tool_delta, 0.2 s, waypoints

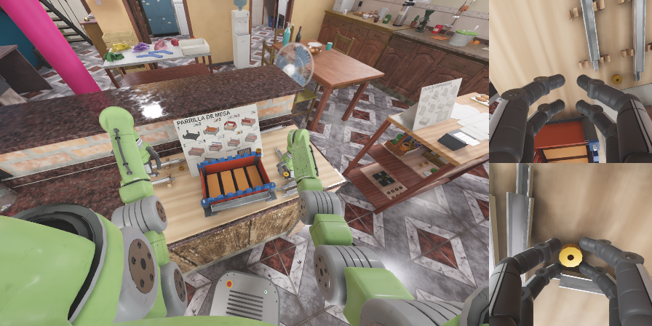R 224 716 501, 0 100 0, -58 0 82, 22, tips 18 -18 146, 18 19 147, -18 19 147, -18 -19 147. L -385 556 406, 0 100 0, -7 0 100, 13, tips 19 15 146, 18 -15 146, -18 -15 147, -18 15 146. Base. Camera 1668, 0 78 63, 100 0 0

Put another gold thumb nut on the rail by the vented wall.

R500500501500500500500i500500500m500500500r500500500 L500500500500500500499t500500500i500500501m500501500r500500500 B500500500
